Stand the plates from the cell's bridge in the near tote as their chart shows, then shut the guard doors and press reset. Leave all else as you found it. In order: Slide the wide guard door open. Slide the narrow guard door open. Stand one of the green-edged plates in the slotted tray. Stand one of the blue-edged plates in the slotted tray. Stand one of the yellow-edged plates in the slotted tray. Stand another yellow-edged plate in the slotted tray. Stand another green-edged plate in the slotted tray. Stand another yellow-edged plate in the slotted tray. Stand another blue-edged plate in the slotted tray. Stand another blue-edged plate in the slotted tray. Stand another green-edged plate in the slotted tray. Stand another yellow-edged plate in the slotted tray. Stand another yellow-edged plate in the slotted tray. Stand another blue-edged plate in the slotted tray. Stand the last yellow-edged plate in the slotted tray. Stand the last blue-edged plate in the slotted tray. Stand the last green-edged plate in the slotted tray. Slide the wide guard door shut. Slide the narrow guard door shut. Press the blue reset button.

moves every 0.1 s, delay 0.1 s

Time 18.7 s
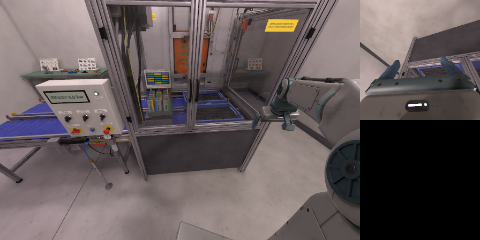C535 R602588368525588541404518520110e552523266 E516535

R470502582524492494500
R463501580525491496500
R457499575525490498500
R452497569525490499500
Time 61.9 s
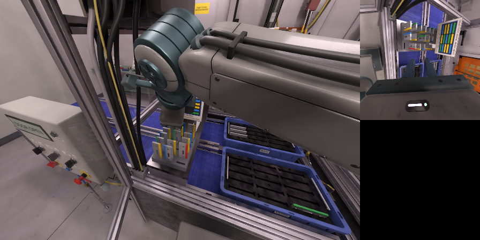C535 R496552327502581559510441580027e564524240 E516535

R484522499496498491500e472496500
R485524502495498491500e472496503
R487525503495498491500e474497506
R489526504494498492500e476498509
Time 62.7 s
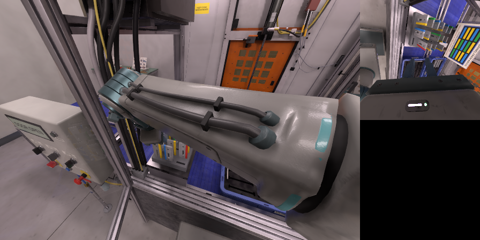C535 R487573329518587545494455589027e545522245 E516535

R498526505491498497500e489500518
R498526505490498498500e492501520
R500524505490498499500
R501522504490498500500
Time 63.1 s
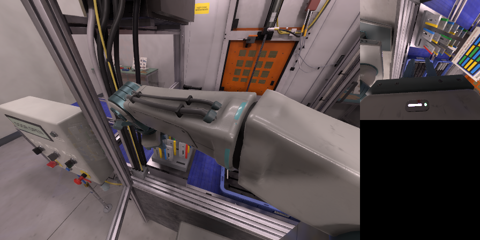C535 R486584332520592533490469594027e540522253 E516535

R501520503490498501500
R502518503491498502500e504501519
R503515502491498503500e507501519
R505513502491499504500e510502519
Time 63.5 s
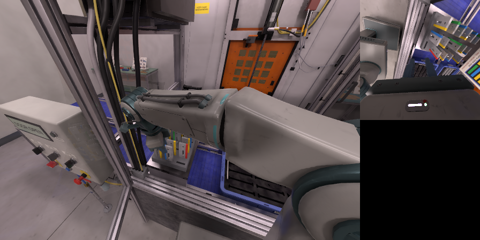C535 R487592333518596521488481597027e540522261 E516535

R505511502491499504500e511502517
R504508500493498504500e512502515
R504505500494498505500e514502513
R505503500494499505500e515502511
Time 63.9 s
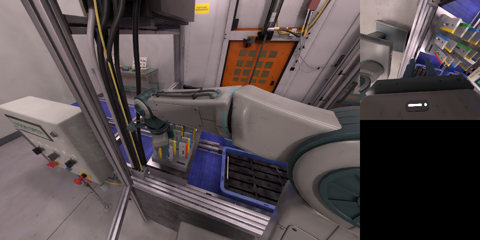C535 R489596333512599510486492599027e545523268 E516535

R505501500494499506500e515502510
R504499500495499506500e516502508
R505497499496499506500e516503507
R505496499496499506500e516503505
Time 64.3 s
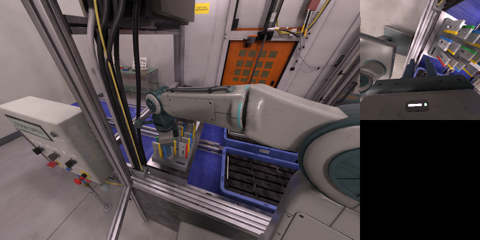C535 R491596333502600501485499599027e553524273 E516535

R505495499497499506500e516502504
R505494499497499505500e516502503
R505493499498499505500e515502502
R505493499498499505500e515502500
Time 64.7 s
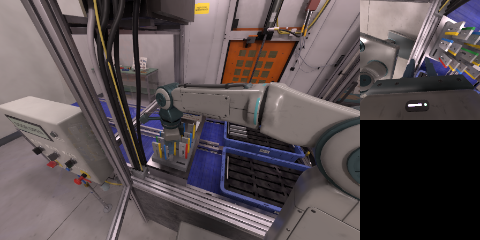C535 R493593332494600498483501599027e560525274 E516535

R505493499499499505500e514502499
R505493498499499505500e513502498
R505492498499499505500e512502498
R504493498499499504500
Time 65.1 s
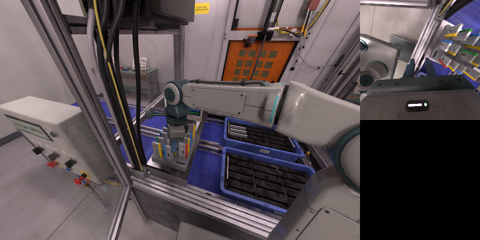C535 R494591332488599496482502598027e564526273 E516535

R504493499500500503500
R503494499500500503500
R503494499500500503500e507501497
R503495499500499502500e504500496
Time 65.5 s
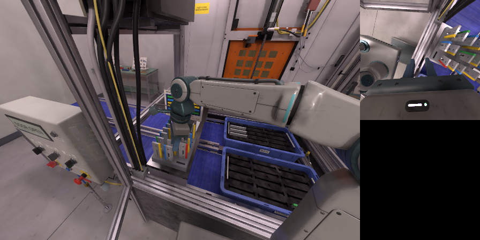C535 R496588331482598496481501598027e569526273 E516535

R502496499500499502500e504500497
R502497499
R502498499500500501500
hold
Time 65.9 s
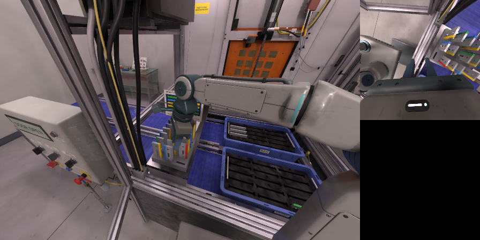C535 R497586331480598496481500598027e570527271 E516535

R500500500
hold
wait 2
R494510513500506500500
R488520527500513500500
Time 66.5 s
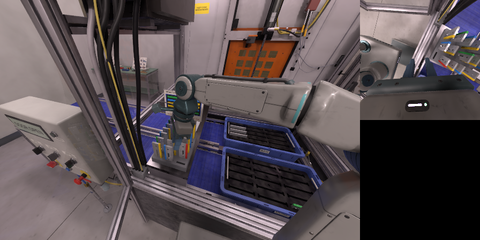C535 R497586331480598496481500598027e571527271 E516535

R484525534500516500500e472499516
R484525534501516500500e485505528
R485527537501517500500e491510538
R483531541501519500500e491514543
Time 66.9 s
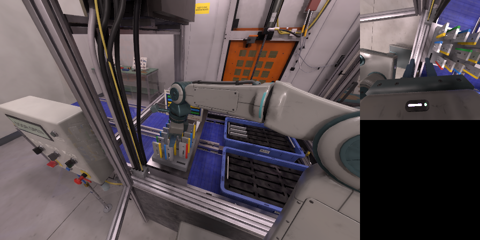C535 R491597345480598500504501600027e560528283 E516535

R480535541501519500500
R480535537501517500500
R482531528501512501500
R486526516501507501500
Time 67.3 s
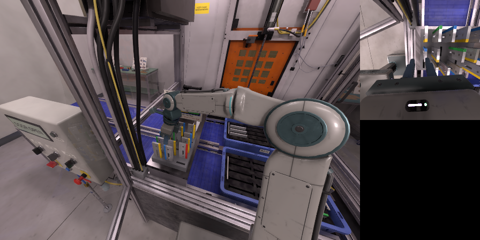C535 R484609360481598505527501596027e556533296 E516535

R491518508
R496509503
R498503501
hold
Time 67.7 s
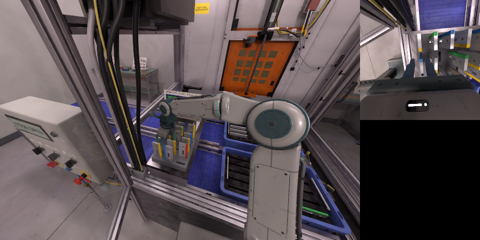C535 R479617364480598506533500595027e553537303 E516535

hold
hold
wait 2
R502512500
R503525500e502507509
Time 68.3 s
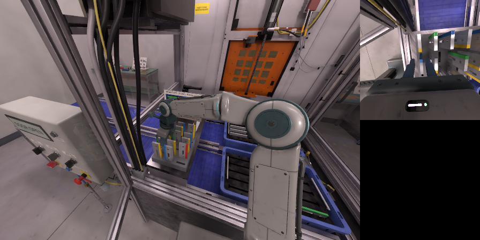C535 R479619364480598507532500595027e553537303 E516535

R504530501499501499500
R503525501
R502515500500500500500
R501505499501500500473
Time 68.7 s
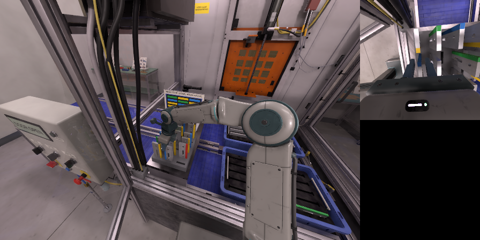C535 R481629364481598506533501594027e554539306 E516535

hold
R500499500500500500500
hold
R500497500
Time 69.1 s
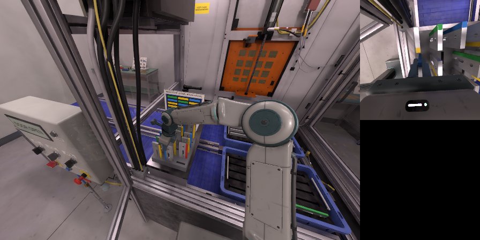C535 R481629365481598506533500594009e554539307 E516535

R500487500
R500475500
R500466499
R504464498
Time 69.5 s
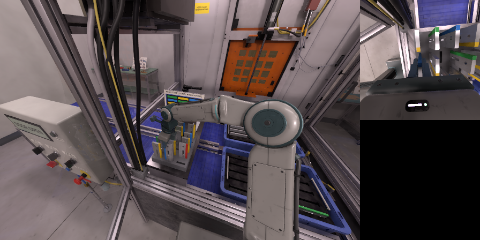C535 R481623365481598506533500594009e554538305 E516535

R522474492
R543488485
R561495479e524481456
R568496477e515479447
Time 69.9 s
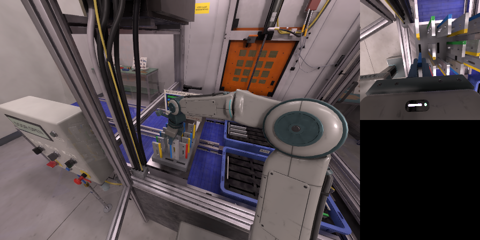C535 R496614359481598507533500594009e560530289 E516535

R571497476499498499500e499480443
R572498478499495498500
R574501484497487496500
R577504491495478493500e518502495
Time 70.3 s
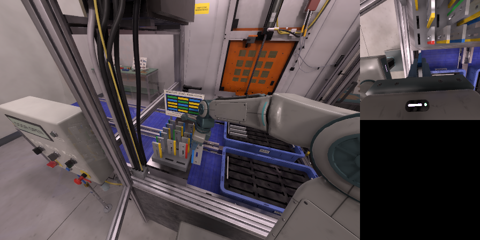C535 R527613351483598504525500597009e559524270 E516535

R578507498493469490500
R579509503492464489500
R579510505492461488500
R580510506492461488500e538517518
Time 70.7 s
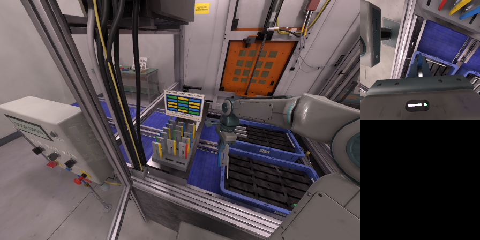C535 R555616350496600491484508598009e570527273 E516535

R580509506492461488500e537517515
R580509507491461489500e534517513
R579511508490461490500e532519512
R578513508488461491500e532522512
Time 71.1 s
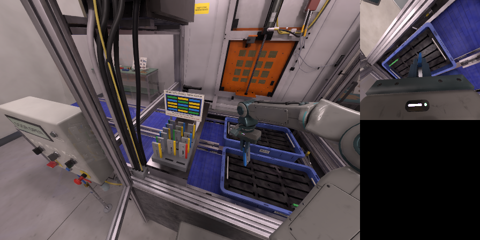C535 R588620353519597484436524573009e585534279 E516535

R578514508485462492500e532525514
R577515508482463493500e531527517
R576518509479464494500e530530520
R576519510477464495500e528533522
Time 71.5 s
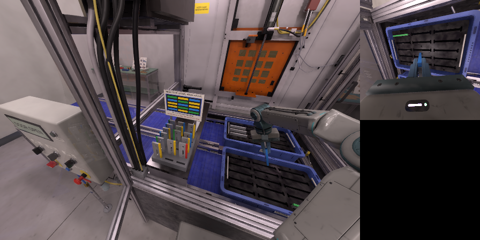C535 R620626356538590478412542523009e598543284 E516535

R575521510474465496500e525536525
R574521510471466496500e521538527
R573522511469467495500e517540529
R572523512468468495500e514541528
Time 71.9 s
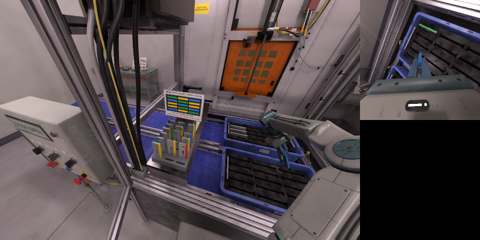C535 R655636360557575468421541455009e611562297 E516535

R572523512467468495500e512542526
R572524513468468495500
R566529512470470496500
R557533511474474496500
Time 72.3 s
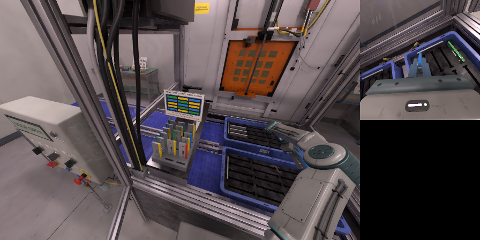C535 R682645364574559467448517416009e615576304 E516535

R537534508484484497500
R517530504493493498500e505526506
R504519502498497499500
R501509501
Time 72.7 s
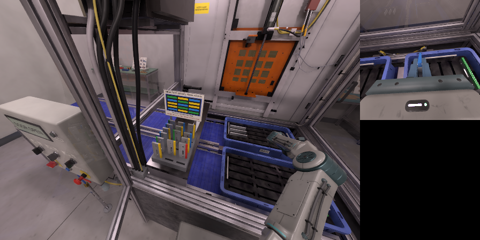C535 R695659366581551471466501406009e618590309 E516535

R500503501
hold
hold
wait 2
R499508500500500501500
